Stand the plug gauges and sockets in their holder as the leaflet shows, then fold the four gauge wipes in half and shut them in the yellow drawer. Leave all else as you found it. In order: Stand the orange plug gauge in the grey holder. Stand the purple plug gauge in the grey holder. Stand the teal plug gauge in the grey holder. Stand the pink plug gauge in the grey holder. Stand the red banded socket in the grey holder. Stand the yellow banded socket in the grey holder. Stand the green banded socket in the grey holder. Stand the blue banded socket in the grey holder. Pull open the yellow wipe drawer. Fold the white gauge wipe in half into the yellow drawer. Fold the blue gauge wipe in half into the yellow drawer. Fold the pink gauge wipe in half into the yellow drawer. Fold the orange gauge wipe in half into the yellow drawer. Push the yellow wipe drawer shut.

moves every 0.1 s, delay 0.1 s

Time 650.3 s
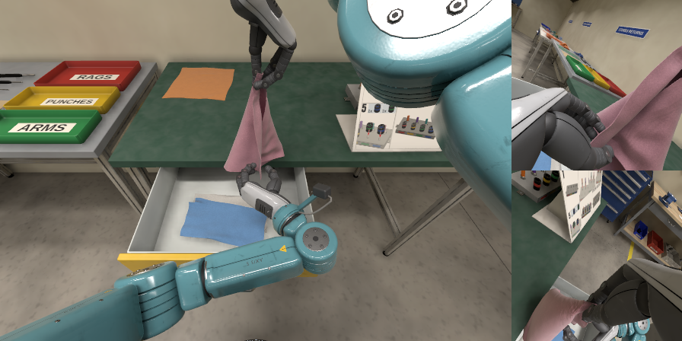C549 R502547347476597504595525483000t517541626i522552626m505545625e527510290 L503597335507522597600502493020t516469623i521436625m504434625e458599268 E500549

Lt499498500i500504500m500504500
Lt500496500i500506500m500505500
Lt500495500m500505500
Li500505500m500504500
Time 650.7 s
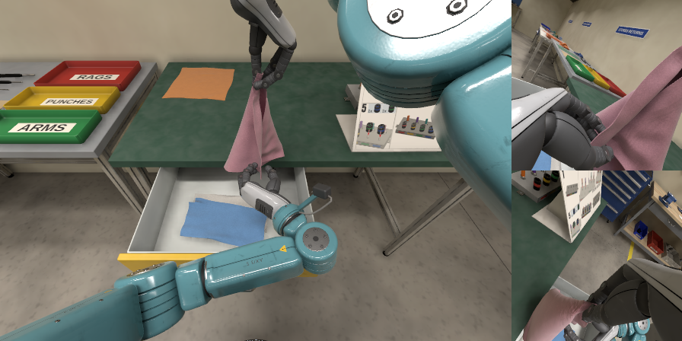C549 R502547347476597504595525483000t517541626i522552626m505545625e527510290 L503597335507522597600502493013t515468624i521440626m504439625e458599268 E500549

Lt500496500i500506500m500505500
Lt500496500i500506500m500505500
Lt500495500i500506500m500505500
Lt500495500i500506499m500505500
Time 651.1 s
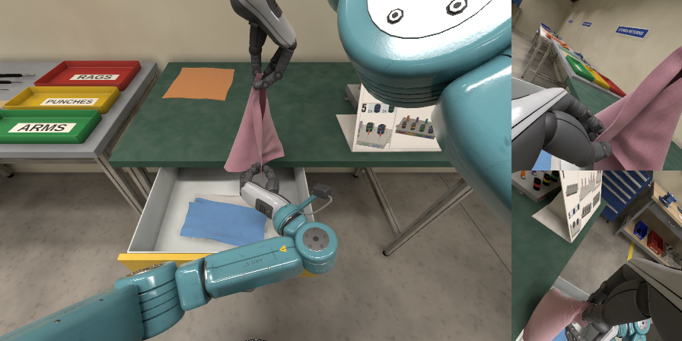C549 R502547347476597504595525483000t517541626i522552626m505545625e527510290 L503597335507522597600502493002t515463624i521447626m504445625e458599268 E500549

Lt500495500i500506498m500505500
Lt500493499m500506499
Lt500497499m500507499
Lt501485495i499509497m500505497
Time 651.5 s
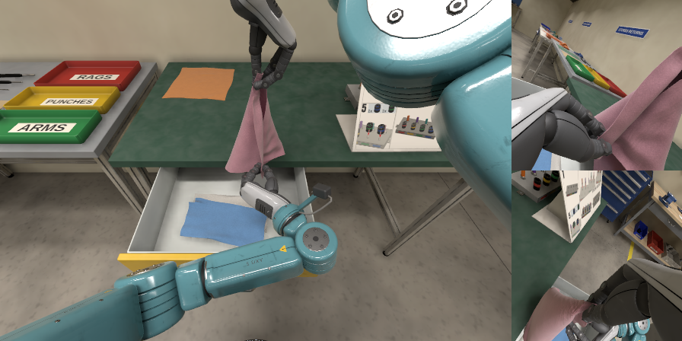C549 R502547347476597504595525483000t517541626i522552626m505545625e527510290 L503597335507522597600502493000t515463626i522449626m504448627e458599268 E500549

Lt503474490i498516494m501508495
Lt504466484i497521490m501510493
Lt504467485
hold
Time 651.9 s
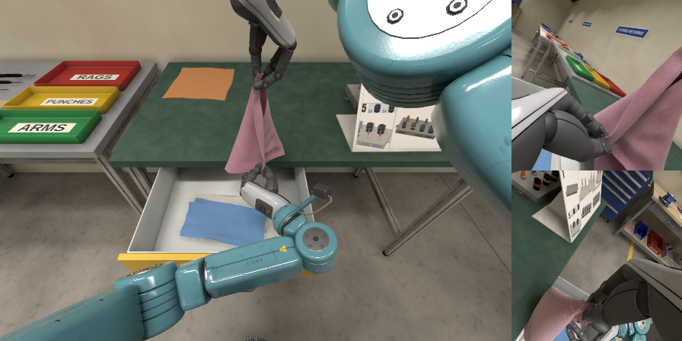C549 R502547347476597504595525483000t517541626i522552626m505545625e527510290 L503597335507522597600502493000t514460625i521450625m503451625e458599268 E500549

Lm502508496
hold
hold
hold
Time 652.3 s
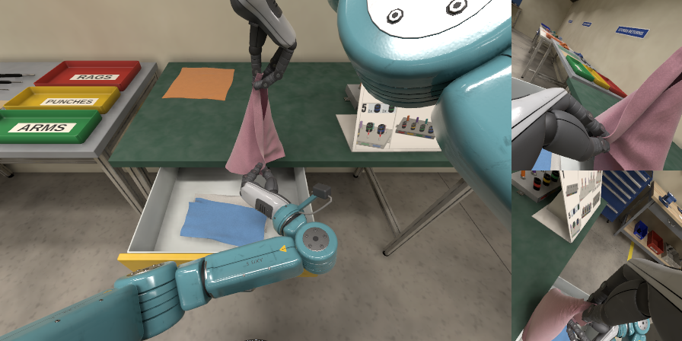C549 R502547347476597504595525483000t517541626i522552626m505545625e527510290 L503597335507522597600502493000t514459624i522451625m505450625e458599268 E500549

hold
hold
hold
hold
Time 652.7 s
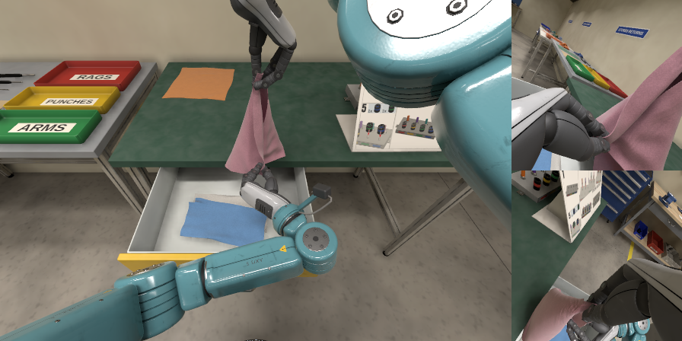C549 R502547347476597504595525483000t517541626i522552626m505545625e527510290 L503597335507522597600502493000t514459624i522451625m506450625e458599268 E500549

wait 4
R503500499500499501500 L492499500498504504500
R505501497500498503500 L485497499495509509500
R506501496500497503500 L481496498494511511500t504471486e465507501
R505501496500497503500e524488503 L482496497494511510500e468508495
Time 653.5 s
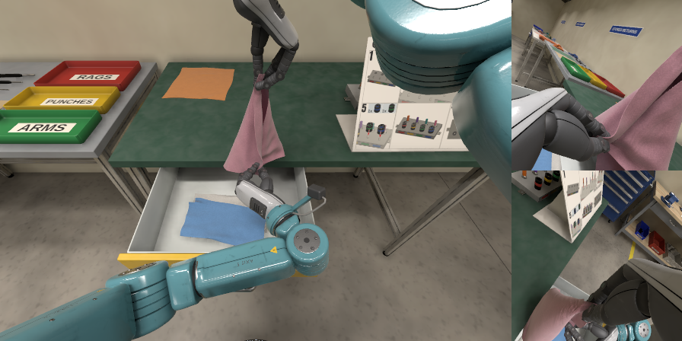C549 R503548346473596504595527485000t517541626i522552626m505545625e535504290 L499596335513527595598509484000t514459624i522450625m506450625e449600269 E500549

R504501496500497504500e523492504 L482496497494511510500e470508491
R505502496500498504500e522493504 L482495498494511510500e471506491
R505503495500498504500e520495503 L482494499494511511500e470502495
R504503495499497503500e519497502 L483494499495510511500
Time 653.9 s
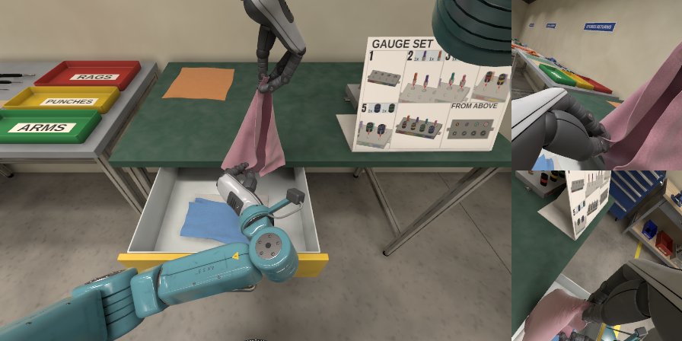C549 R505548344469595503594531489000t516541626i522552626m505545625e544501292 L492594333523539589592521467000t514459624i522450625m506450625e436603266 E500549

R504504496500497503500e518498503 L484494499495510510500e472498498
R504504496500497503500e518499503 L484493499494511510500e474500494
R504504495500497504500 L483492498494511511500e473497495
R504505495499497504500 L484492498494511511500e472493501
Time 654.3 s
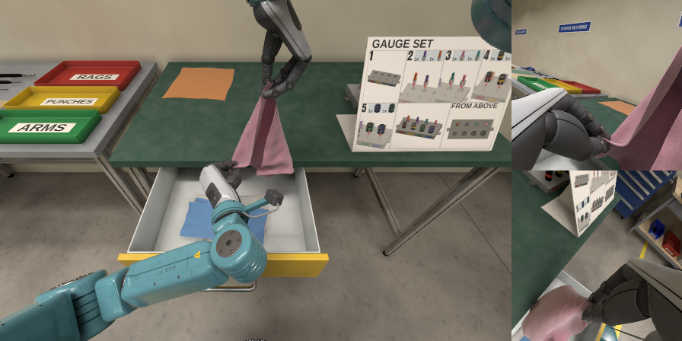C549 R506550342464593502593536493000t516542626i522552626m505545625e552500293 L486592333530550581582531451000t514459624i522450625m506450625e425602264 E500549

R503505496499497503500 L484492499494510510500e472489504
R503505496500498503500 L485492500494510510500
R503505495500498503500 L485492500494511510500
R503505494500497504500 L486492499494511510500
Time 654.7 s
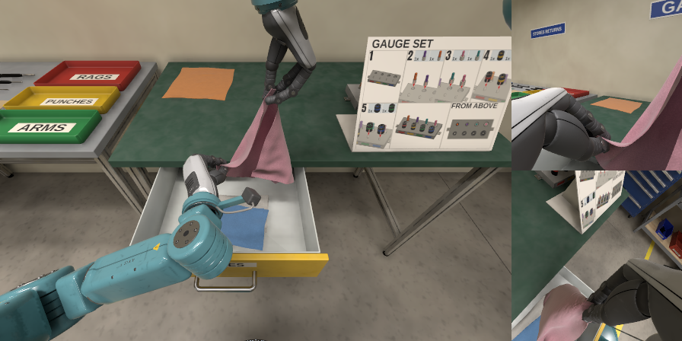C549 R507552340460592500591540496000t516542626i522552626m505545625e557500293 L479589332533561572568537437000t514459624i522451625m506450625e413597266 E500549

R502506495500497504500 L486491499494511510500
R501506495500497503500 L486490500494511510500
R501507495500497503500 L487490500494511511500
R501507495500497503500 L487490500494511511500
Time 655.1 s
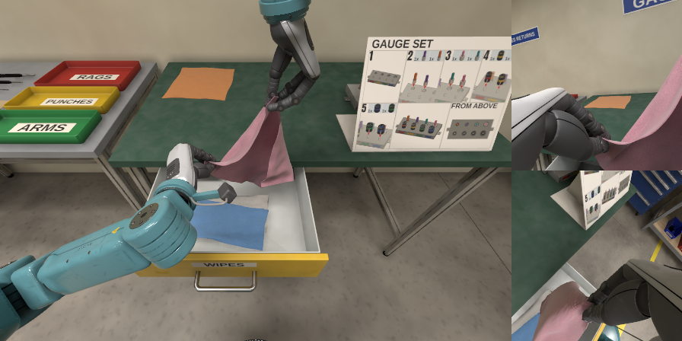C549 R508555338456590498590544501000t516542626i522552626m505545625e563500293 L473586331534572561551540424000t514458624i522451625m506450625e403590268 E500549

R502507495500497503500 L487491500493511510500
R502507495499497503500 L488490500493511510500e478475506
R501508495499498504500 L488490500494510511500
R500508495500498504500 L488489500494510510500
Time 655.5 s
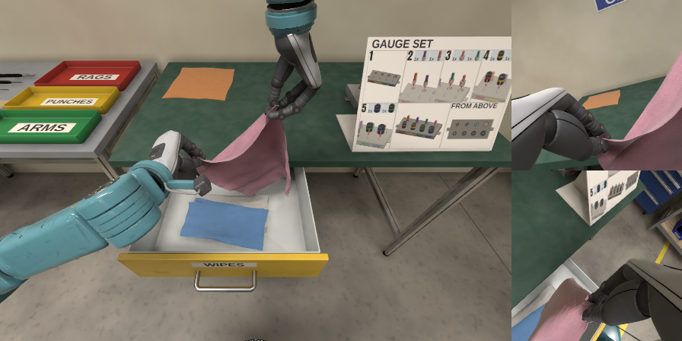C549 R508558336452587496587549504000t516542626i522552626m505545625e567501293 L468582330531582548532539414000t514458624i522451625m506450625e395580270 E500549

R500508495500497503500 L489489500494511510500
R499508495500497503500 L489489500494511510500
R499509495500497503500 L490489500493511510500
R499509494500497503500 L490489500493511510500
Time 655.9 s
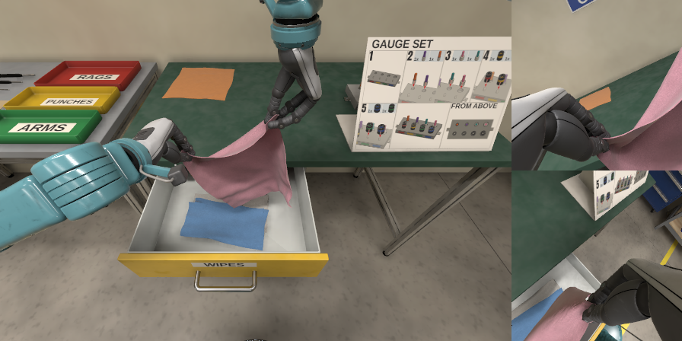C549 R508561334448585494585553507000t516542626i522552626m505546625e571502294 L463578330525590536513534407000t514458624i522451625m506450625e389571271 E500549

R499509494500497504500 L491488500494511511500
R498509495500497504500 L491489500494511511500
R498509495500497503500 L492488500494511510500
R497509495500497503500 L492488500494511510500
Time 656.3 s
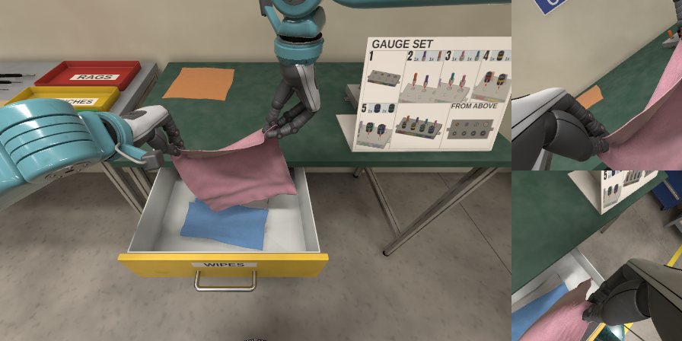C549 R507565331444582492582557511000t516542626i522552626m505546625e574504294 L459574329515596525493526404000t513458624i522451625m506449625e386563273 E500549

R496510494500497503500 L492488500494511510500
R497510494500498503500 L494489500494510510500
R498506497500499502500 L496493500496506506500
L499497500
